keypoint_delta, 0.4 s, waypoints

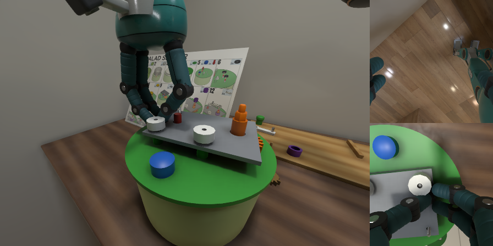R -40 65 177, 0 100 0, -88 0 47, 0, tips 0 -9 142, 12 9 144, -12 8 144. L -437 -87 -72, -1 100 1, 97 0 23, 112, tips 0 65 146, 12 -64 147, -12 -64 147. Base. Head -14 24. Camera 216, 0 41 91, 100 0 0

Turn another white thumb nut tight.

R498501498491500475509500524t500490505i500505502m500506502 L500500500t500501500i500500500m500500500 B500500500
